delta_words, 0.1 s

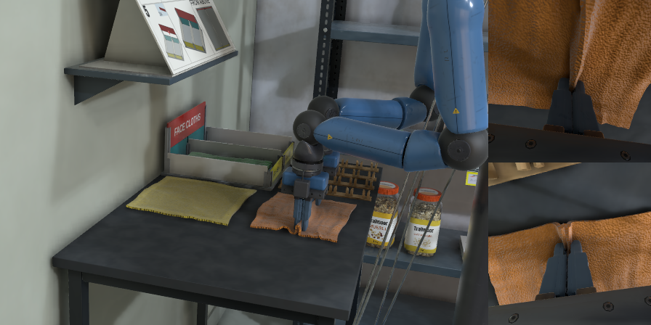R 208 559 1534, 0 100 0, 96 0 -29, 6. L 160 560 1369, -1 100 0, 95 1 -30, 5. Base. Camera 1395, 2 30 96, 100 -6 0

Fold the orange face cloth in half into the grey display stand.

R up 4 away 1 ccw 1 close 1 L right 1 up 4 ccw 1 close 1 B500500500
